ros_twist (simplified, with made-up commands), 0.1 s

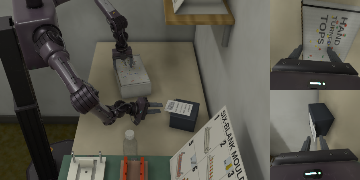R 528 -357 97, 97 -5 -24, -24 1 -97, 30. L 468 48 100, 2 0 -100, 99 -12 2, 83. Base. Camera 48 -1420 1174, 24 73 -64, 94 -33 -2

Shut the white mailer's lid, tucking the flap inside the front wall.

right_twist: {linear: {x: 0.000, y: 0.000, z: 0.000}, angular: {x: 0.00, y: 0.00, z: 0.00}}
right_gripper: {position: 0.030}
left_twist: {linear: {x: 0.000, y: 0.000, z: 0.000}, angular: {x: 0.00, y: 0.00, z: 0.00}}
left_gripper: {position: 0.083}
cmd_vel: {linear: {x: 0.000, y: 0.000}, angular: {z: 0.00}}
